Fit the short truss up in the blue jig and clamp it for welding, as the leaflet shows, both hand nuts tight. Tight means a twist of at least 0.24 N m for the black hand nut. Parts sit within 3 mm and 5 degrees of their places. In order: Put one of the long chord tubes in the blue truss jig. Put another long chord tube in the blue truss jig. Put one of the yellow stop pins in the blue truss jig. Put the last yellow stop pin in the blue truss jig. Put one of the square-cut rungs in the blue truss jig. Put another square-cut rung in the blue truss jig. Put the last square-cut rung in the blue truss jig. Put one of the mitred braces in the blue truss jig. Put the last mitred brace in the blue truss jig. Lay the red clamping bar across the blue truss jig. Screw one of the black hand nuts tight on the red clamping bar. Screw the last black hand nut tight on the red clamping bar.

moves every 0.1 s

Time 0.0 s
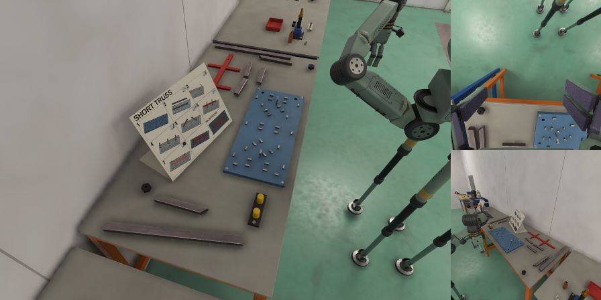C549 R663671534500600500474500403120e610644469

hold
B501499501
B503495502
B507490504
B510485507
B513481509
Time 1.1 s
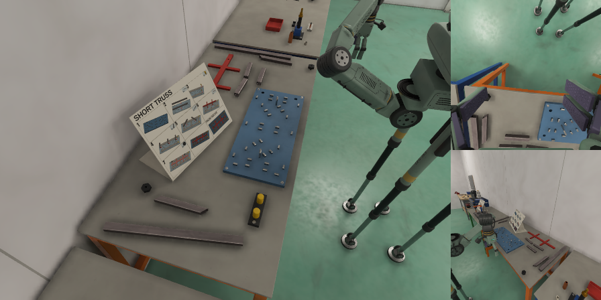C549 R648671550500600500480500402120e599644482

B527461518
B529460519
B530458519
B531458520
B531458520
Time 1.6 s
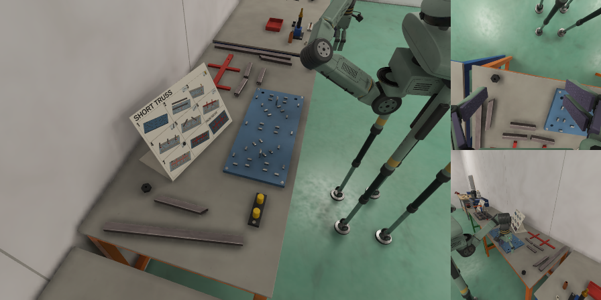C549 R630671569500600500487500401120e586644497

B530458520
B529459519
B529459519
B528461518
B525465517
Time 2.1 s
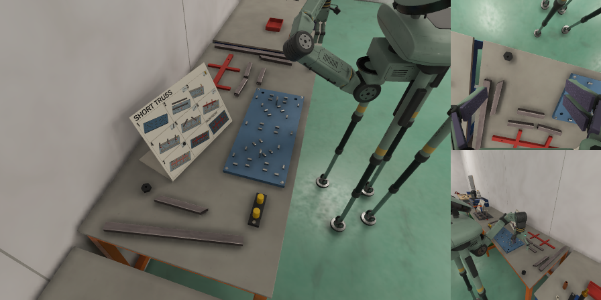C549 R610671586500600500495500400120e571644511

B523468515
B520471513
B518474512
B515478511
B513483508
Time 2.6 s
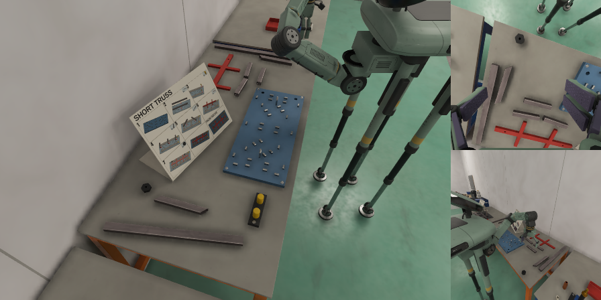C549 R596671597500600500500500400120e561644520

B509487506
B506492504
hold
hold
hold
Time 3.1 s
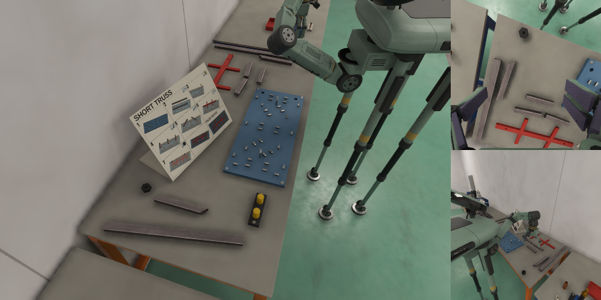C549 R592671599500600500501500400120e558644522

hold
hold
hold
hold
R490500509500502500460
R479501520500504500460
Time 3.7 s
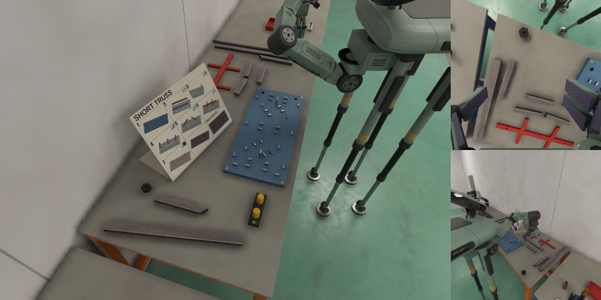C549 R591671600500600500500500400119e558644523

R469503529500505500460
R464504533500506500460
R461506536500507500460
R461509536501507501460
R461512535501507501463
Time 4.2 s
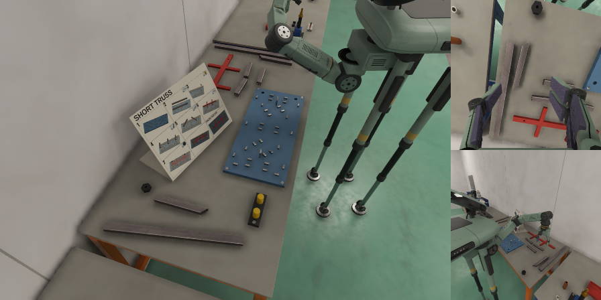C549 R574673616501600499489500401083e557649537

R461515535501507501500
R463519534501507501500
R464524534501507501500
R468530531501506502500
R470535528501506502500
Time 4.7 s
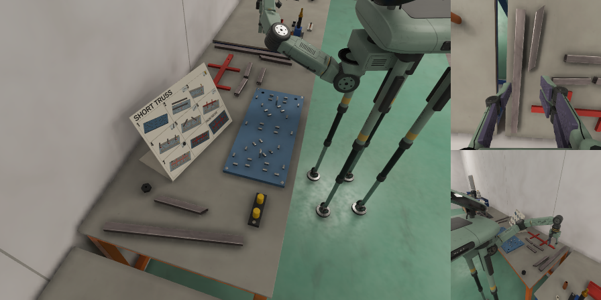C549 R552685636501600500475500403050e559656552

R475541523501505501500
R480545519501503501500
R485546514500502501500
R490544509500502501500
R495538504
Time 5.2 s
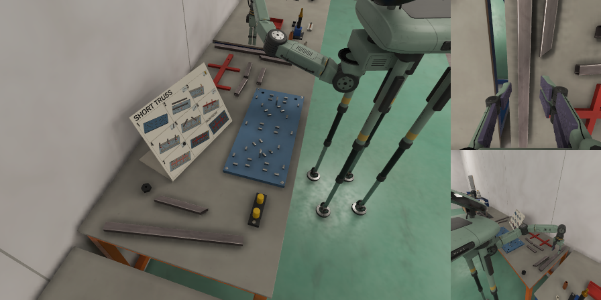C549 R542709645501600499469499405050e558667559

R498528502
R500515501501500500500
R500505500
hold
hold
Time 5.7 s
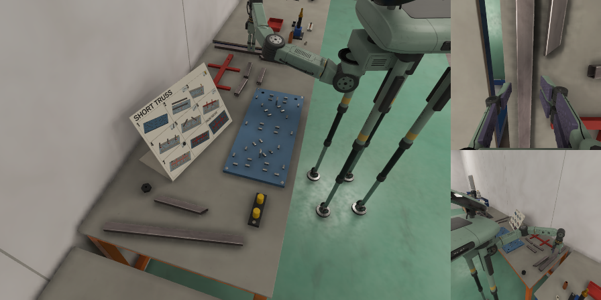C549 R541716646500600500469500405050e557671558

R501506501
R501511502
R500512502
R500509501
R500505500
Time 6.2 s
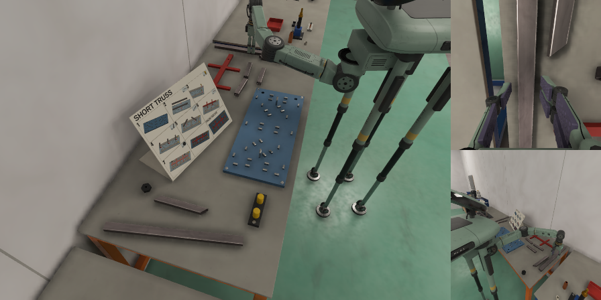C549 R542721647500600500469500405050e556674559

hold
hold
hold
R500500500500500500470
hold
hold
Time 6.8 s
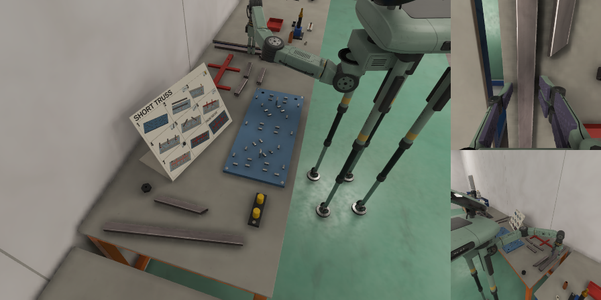C549 R542722646500600500469500405042e556674558

hold
hold
hold
hold
hold
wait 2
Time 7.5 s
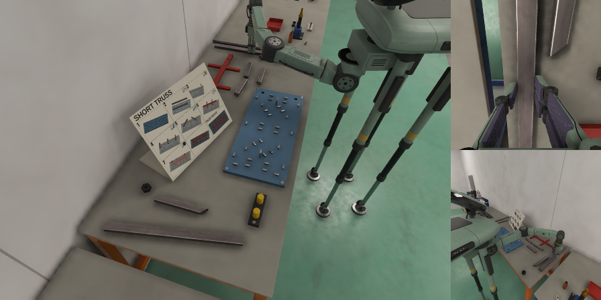C549 R542722646500600500469500405030e556674558

R500485500
R501471497
R507463485500496501500
R513464471500492501500
R517473459501490500500e489478455
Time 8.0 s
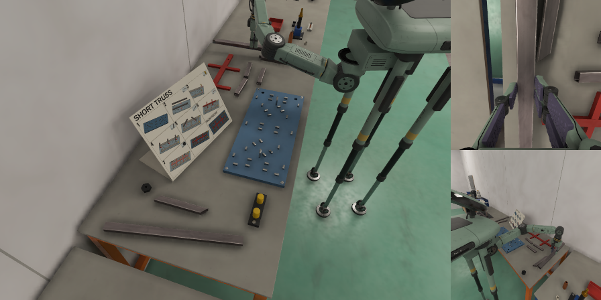C549 R544709640499600500475500403030e555667552

R520485452500488499500e490480449
R521493448499487499500e492487447
R521496448499487499500e494494449
R519497448500487498500e497495450
R518498448500487498500
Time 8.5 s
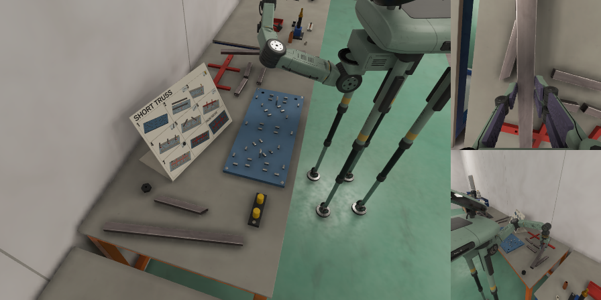C549 R555705613499600501500501400030e551660524

R516498446499487499500
R514498446499486499500
R512498445499485499500
R510498445499486499500
R507498444500486499500
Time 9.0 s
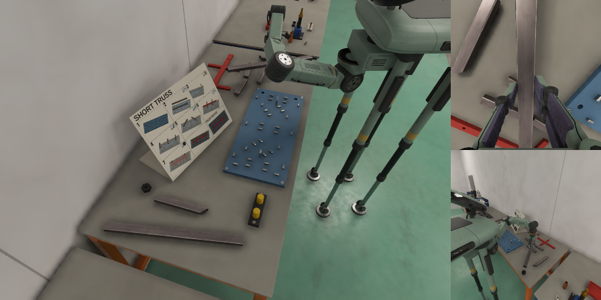C549 R562705584499600500527500404030e555659495

R504499444500485499500
R500499443499485500500
R497498444499485500500
R493498444500484499500
R491498446500485499500e539502453
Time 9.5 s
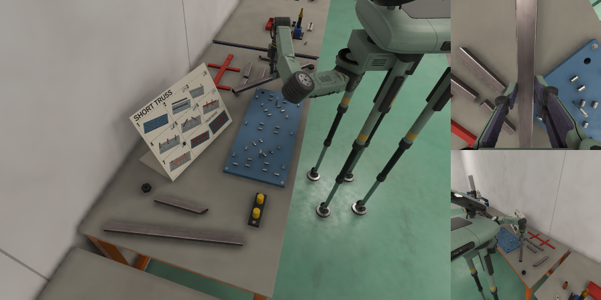C549 R561705554500600501553501415030e570663465

R487498447499485500500e545492457
R485498447499485500500e544495463
R482498447499485500500e539504468
R479498448500485500500e539499474
R477498450500486500500e539490480
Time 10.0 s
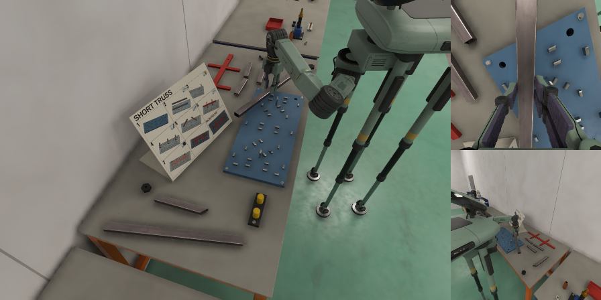C549 R552705525501600501574500433030e592663446

R476498451499486501500e531493486
R474498452499486501500e522501489
R473498452500486500500e516504492
R472499453500486500500e512503494
R472501455499487501500
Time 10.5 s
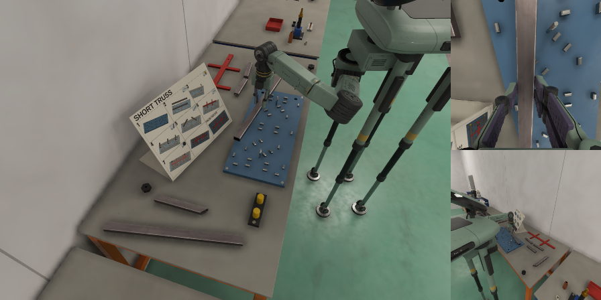C549 R538706498501600501589500455030e605663440

R474504460499488501500
R479508466499490500500
R487512480499494500500
R494513493
R498508499500500501500
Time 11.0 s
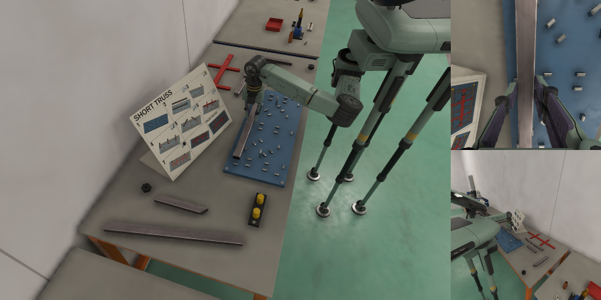C549 R529711484501600500595499469030e605666439

hold
hold
hold
hold
hold
R500503501
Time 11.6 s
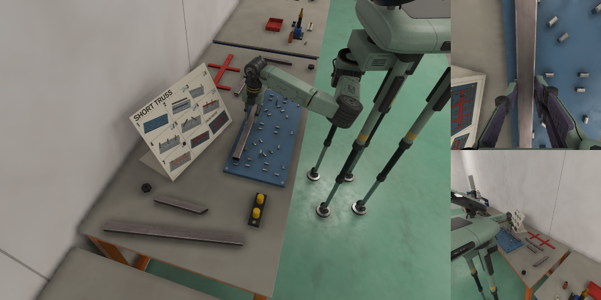C549 R529712484500600500595500468030e606666438

R500507502
R500508502
R500507500
R500505499
R500503498
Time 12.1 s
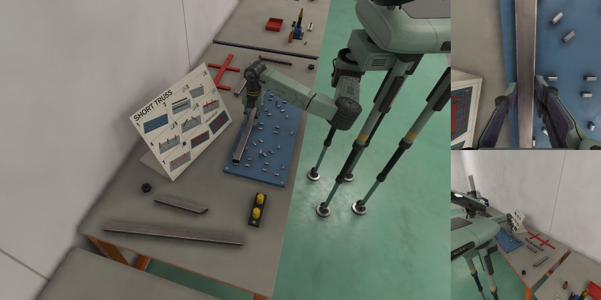C549 R529717484500600500595500468030e605669438

R499500497
R499500496
hold
hold
hold
R500502499500500500510
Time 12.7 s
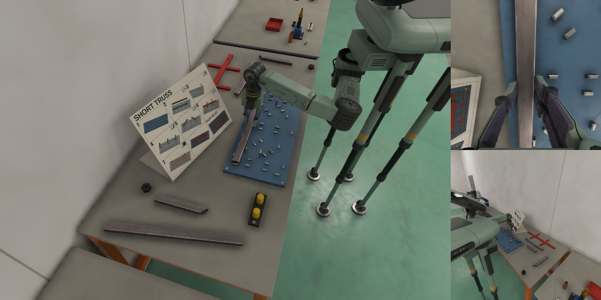C549 R528718483500600500595500468030e606669438

R500502499500500500509
hold
hold
hold
hold
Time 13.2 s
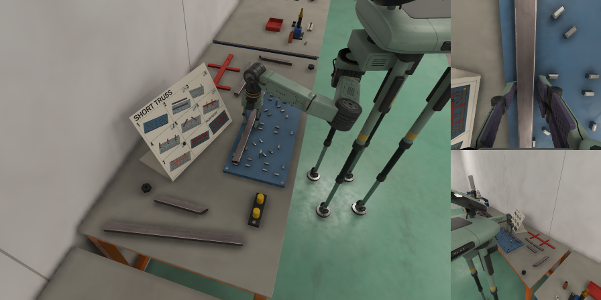C549 R528718483500600500595500468039e606669438

R500485501
R499471500500497500511
R491469495500485500500
R483475490500472500500
R479485489500466500500
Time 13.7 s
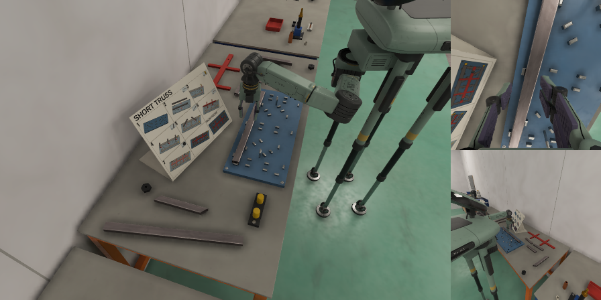C549 R524705480500600501600500496050e604662440

R478492489499464500500
R478496488499463500500
R479498488500464500500
R479499488500464501500
R478500488499463501500
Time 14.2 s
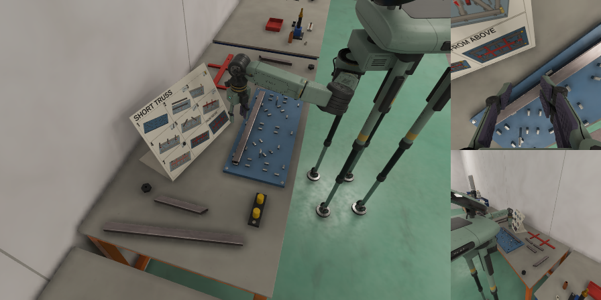C549 R513704474501600501583499555050e597657445

R478501488499463500500
R478500488500463500500
R479500489500465501500
R481500490499468501500
R485500492499475501500
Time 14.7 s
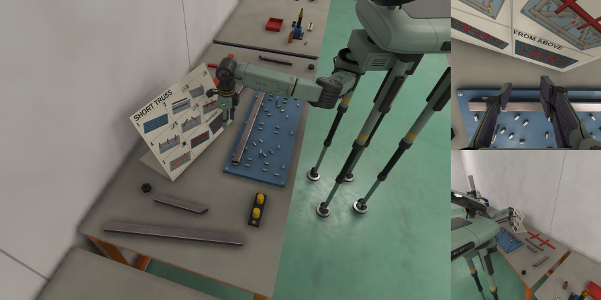C549 R501704468501600501531499595050e589655451

R489500494499481501500
R494500496499490500500
R498500499500497500500
hold
hold
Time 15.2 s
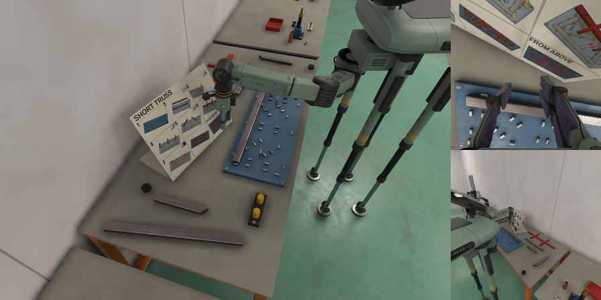C549 R498704467500600500513500599050e587655453

hold
B500502500
B502506500
B503509500
B504513500
B505517500
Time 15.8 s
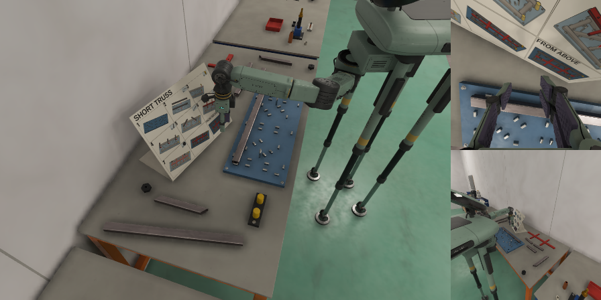C549 R497704463500600500514500599050e586655449

B507520500
B508523501
B509527501
B509530500
R500500499 B510533500
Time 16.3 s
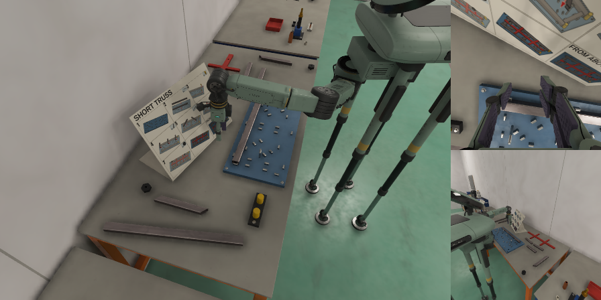C549 R493704449500600500513500599050e581655435

B511535500
B512537500
B513539500
B513541501
B514543501
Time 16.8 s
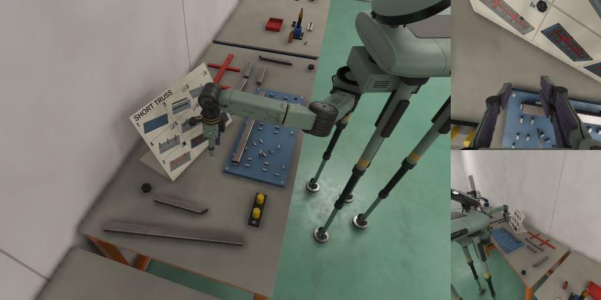C549 R487704431500600500513500599050e575655414

B514543501
B514544500
B514543500
B514543500
B514543501
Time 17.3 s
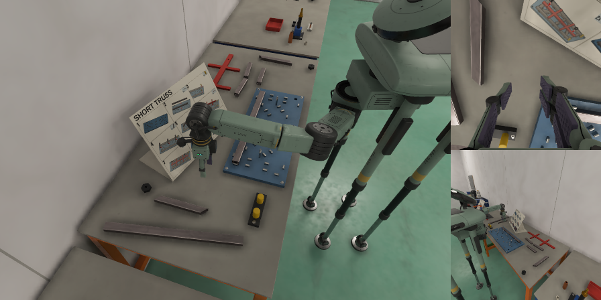C549 R480704406500600500513500599050e568655390

B514543501
B514543501
B513541500
B512539500
B512538500
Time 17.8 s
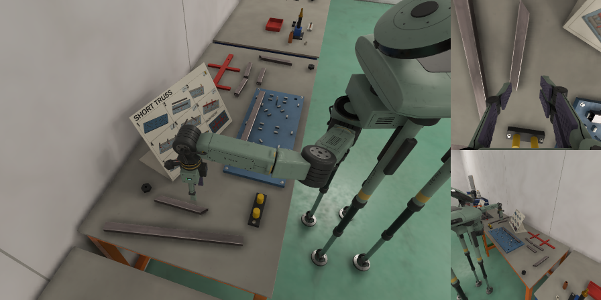C549 R473704383500600500513500599050e561655367

B512536501
B511532501
B510530500
B509528500
B508524500
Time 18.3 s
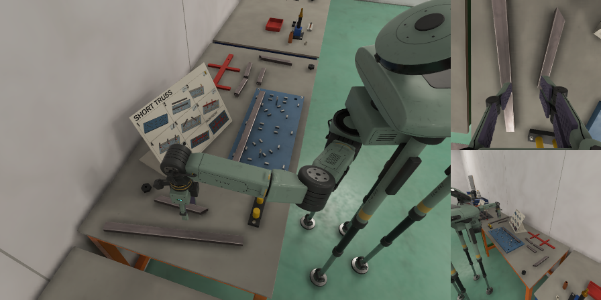C549 R467704364500600500513500599050e555655349

B506521500
B505517500
B504513500
B504510501
B502506500
